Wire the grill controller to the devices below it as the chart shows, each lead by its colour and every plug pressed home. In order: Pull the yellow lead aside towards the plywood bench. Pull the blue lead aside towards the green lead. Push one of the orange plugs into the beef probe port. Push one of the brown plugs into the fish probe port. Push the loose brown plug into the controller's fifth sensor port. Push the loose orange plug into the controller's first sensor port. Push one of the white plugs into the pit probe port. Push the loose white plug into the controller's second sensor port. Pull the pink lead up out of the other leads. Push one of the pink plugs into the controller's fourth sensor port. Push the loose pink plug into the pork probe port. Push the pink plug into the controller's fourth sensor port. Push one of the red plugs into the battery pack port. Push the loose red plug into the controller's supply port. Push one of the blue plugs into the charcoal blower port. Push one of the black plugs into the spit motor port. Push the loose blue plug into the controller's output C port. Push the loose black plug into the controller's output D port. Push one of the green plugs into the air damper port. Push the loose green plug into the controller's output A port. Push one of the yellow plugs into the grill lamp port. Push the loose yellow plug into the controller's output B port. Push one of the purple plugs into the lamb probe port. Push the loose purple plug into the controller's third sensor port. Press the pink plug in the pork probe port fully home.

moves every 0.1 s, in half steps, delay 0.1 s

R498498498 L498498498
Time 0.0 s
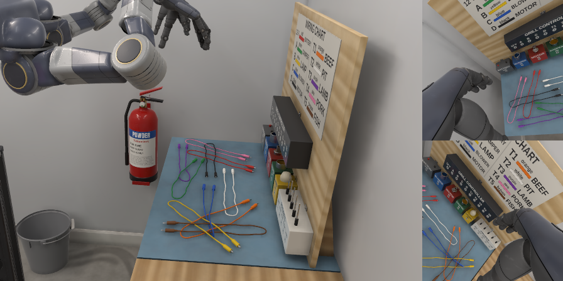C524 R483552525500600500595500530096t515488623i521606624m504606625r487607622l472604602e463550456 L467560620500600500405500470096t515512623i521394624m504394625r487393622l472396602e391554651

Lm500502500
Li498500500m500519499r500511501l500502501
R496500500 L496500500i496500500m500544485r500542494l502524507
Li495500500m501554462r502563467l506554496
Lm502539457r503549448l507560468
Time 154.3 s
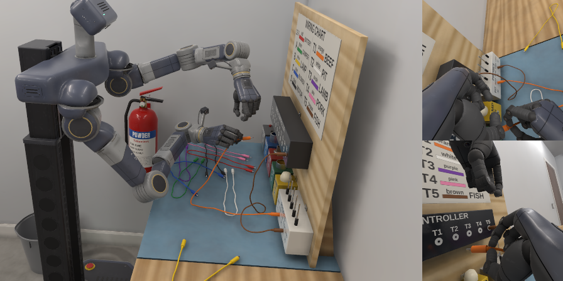C524 R540639570594527478501433426000t517536607i520552609m506545562r490543555l478542551e464662535 L532615565499600503463497593010t518471607i518436608m506457574r490460566l478461559e481586648

R567486516498524498500t503518488i504482486e531432573 L497420532e505500486
R556496503498512498500t503519488 L498434526e508504483
R541500496 L498450518e506500480
R523500494500500500500 L497472508e503498486
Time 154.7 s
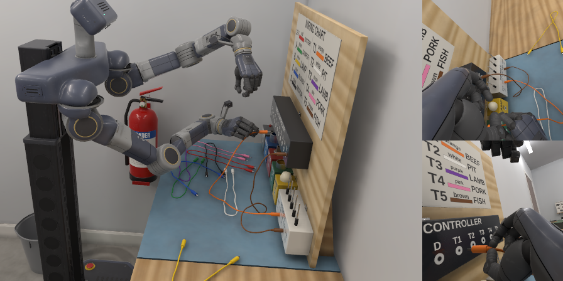C524 R552636573590525463489432428000t517536607i519552609m506545562r490543555l478542551e468652545 L532600572499600502463498593010t518471607i518436608m506457574r490460566l478461559e482585646

hold
L496498498
hold
hold
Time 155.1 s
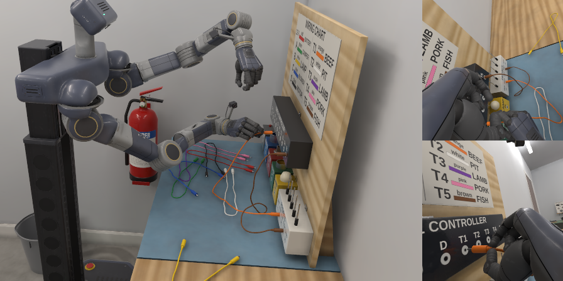C524 R555636573590525463489432428000t517536607i519552609m506545562r490543555l478542551e469651546 L533597573499600503463497593010t518471607i518436608m506457574r490460566l478461559e482585645

hold
hold
L496500498
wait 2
R498500498
R501500494
R505500492
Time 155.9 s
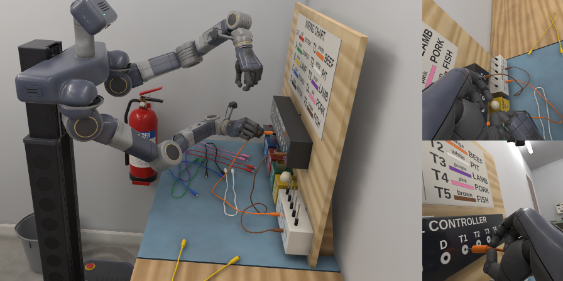C524 R556636572590525463489432428000t517536607i519552609m506545562r490543555l478542551e469651546 L532597573499600503463497593010t518471607i518436608m506457574r490460566l478461559e482585645

R507500491
R507500493
R507500495
R506498499
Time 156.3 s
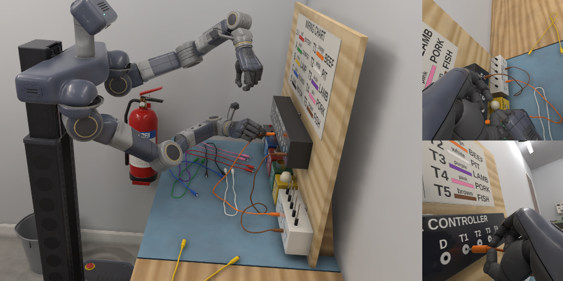C524 R557637571590525463489432428000t517536607i519552609m506545562r490543555l478542551e469650546 L532597573499600503463497593010t518471607i518436608m506457574r490460566l478461559e482585645

R504494500
R502494500
R502494500
R502496500
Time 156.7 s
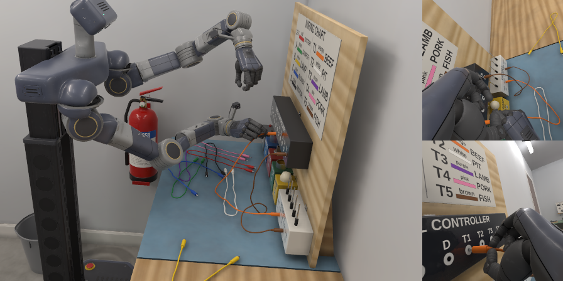C524 R558636571590525463489432428000t517536607i519552609m506545562r490543555l478542551e470649547 L532597573499600503463497593010t518471607i518436608m506457574r490460566l478461559e482585645

R506498499
R508498499
R508498499
R506498499 L498500498
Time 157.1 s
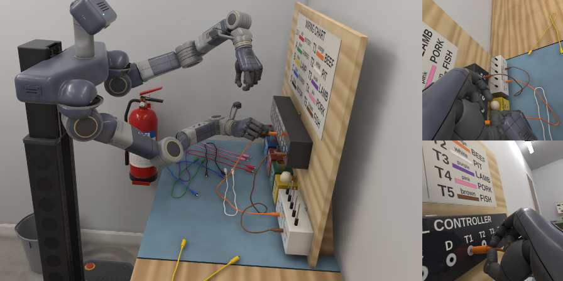C524 R560636572590525463489432428000t517536606i519552609m506545562r490543555l478542551e470648548 L532597573499600503463497593010t518471607i518436608m506457574r490460566l478461559e482585645

hold
hold
hold
R508500497
R514500497
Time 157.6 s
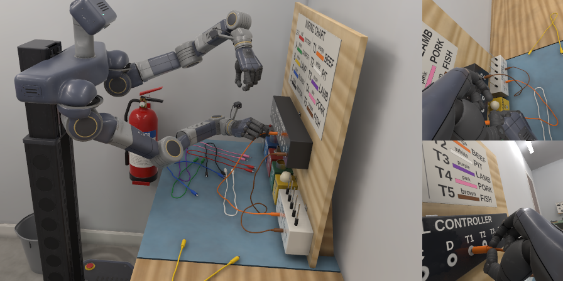C524 R560636572590525463489432428000t517536606i519552609m506545562r490543555l478542551e470648548 L532597573499600503463497593010t518471607i518436608m506457574r490460566l478461559e482585645

R518500498
R522500498
R524502496
R522502496
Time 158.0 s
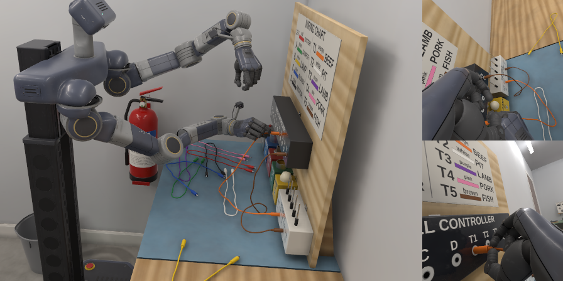C524 R562635572590524463489432428000t516537606i519553609m506545562r490543555l478542551e470646550 L532597573499600503463497593010t518471607i518436608m506457574r490460566l478461559e482585644

hold
hold
hold
R511500495t504516491i504483488m500500501r500499501l500500501
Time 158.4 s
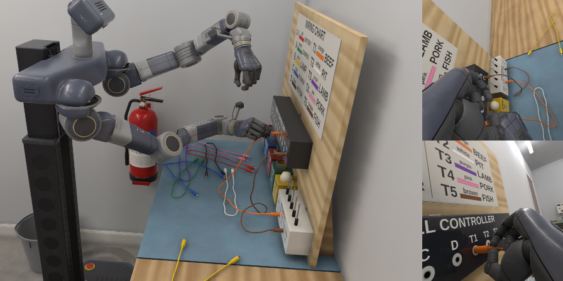C524 R562635572590524463488432428000t516537605i519553608m506545562r490543555l478542551e470645551 L531596572499600503463497593010t518471607i518436608m506457574r490460566l478461559e482585644

R501500494t503507497i502493494m500500504r500498504
R499500494t502497500i500506498m500499509r500498507l501498505
Rt501492502i498511499m500500506l501498507
Rt501491504i498512501m500500508
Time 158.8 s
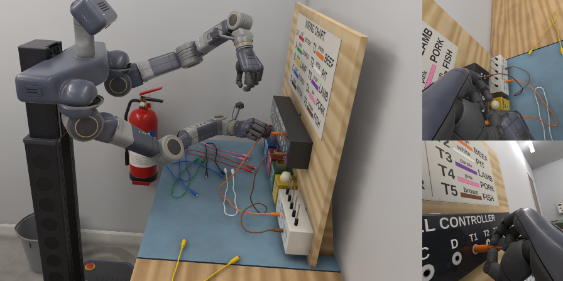C524 R562636572590525464489432428000t518536605i520556606m506544568r490541561l478540554e470647549 L533597573498600503463497593010t518471607i518436608m506457574r490460566l478461559e482585644

R494494497t500494501i498507501m500500508r500500502l501499504 L492496497500502498500
R486488503t500499499i500502500r500500502l500500502
R475482508498498500500i500499500m500501505r500500502 L498502500500498500500
R467476511488494503500l500500501 L499518512500494500500
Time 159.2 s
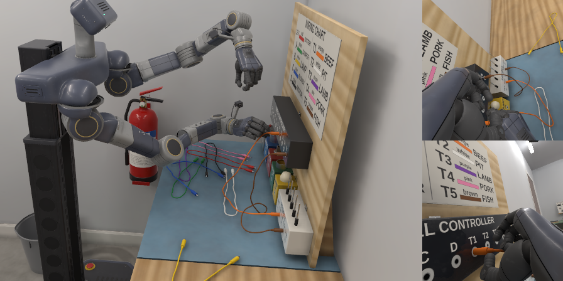C524 R559634573590524464489431428010t518529606i518565608m506544577r490541564l478539559e470648548 L532597573499600503463497593010t518471607i518436608m506457574r490460566l478461559e482585645

R459474510475490506500m500500499r500499501e502526460 L496536526500490500500
R445474505471484507500l501500500 L497548536500488500500
R432474496473480510500m500499498r500499501 L496554540500486500500
R421482483479478512500m500500498 L496560544500482500500
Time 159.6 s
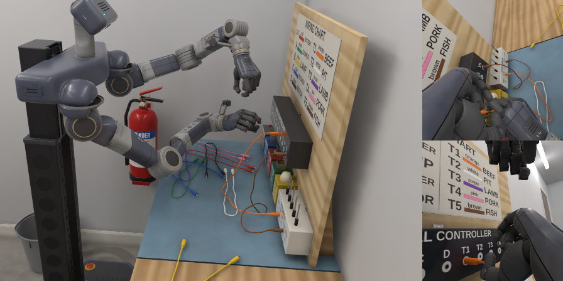C524 R550629575592523468500420440010t518529606i518565608m506544576r490540566l479539560e469654540 L532605579499600503457497590010t518471607i518436608m506457574r490460566l478461559e481590652

R411502464493478511500e463562422 L497572552500478500500e476540564
R405522447505478511500t500499500i500501500e445566423 L499584558500476500500e470544567
R407542437515482509500e422570427 L498590564500474498500e464550565
R416556434519486508500e404570435 L498592564500470498500e460550561
